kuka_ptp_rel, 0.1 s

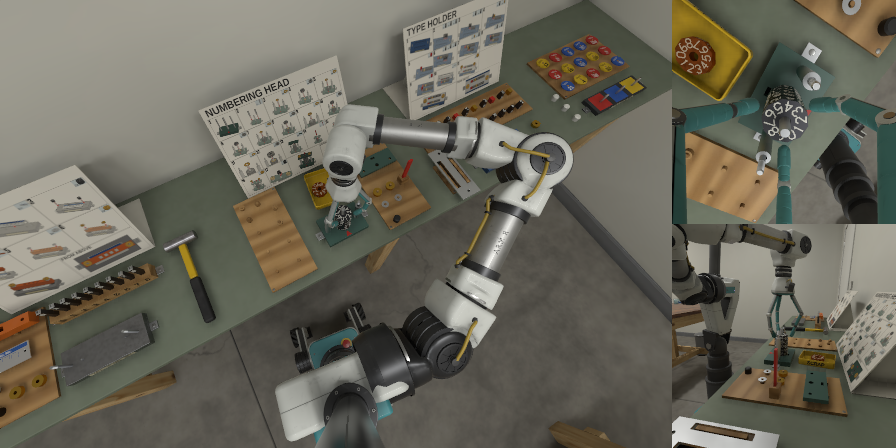R joints 132 50 -111 113 -68 88 51, 445 -161 103, 0 -1 -100, -99 -14 1, 61, tips 0 -37 199, 32 19 199, -32 19 199. Torso joints 251. Camera 142 -28 869, 34 -12 -93, -35 -94 0

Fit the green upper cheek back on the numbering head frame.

PTP_REL {A1 0.84, A2 0.10, A3 0.76, A4 -1.82, A5 0.92, A6 1.89, A7 -1.44}
GRIP(61.5)
